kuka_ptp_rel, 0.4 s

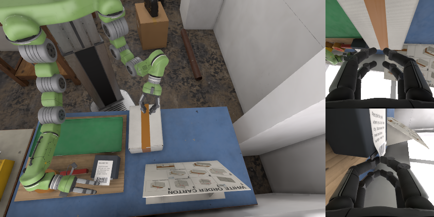R joints 26 33 22 44 97 -96 -48, 734 -264 886, 61 71 -34, 22 26 94, 0, tips 18 -4 145, 18 6 146, -18 6 145, -18 -4 146. L joints 8 -4 78 68 96 -147 -53, 563 129 1019, 43 -49 -76, 63 76 -14, 13, tips 18 15 147, 18 -15 147, -18 -15 146, -18 15 146. Torso joints 586. Base. Camera 891 -32 1713, -38 29 -88, 53 84 5

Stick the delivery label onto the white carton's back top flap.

R: PTP_REL {A1 0.04, A2 2.09, A3 1.47, A4 -0.60, A5 0.20, A6 -1.54, A7 3.40}
L: PTP_REL {A1 0.07, A2 -0.05, A3 0.04, A4 0.01, A5 0.07, A6 -0.02, A7 -0.02}
L: GRIP(13.9)
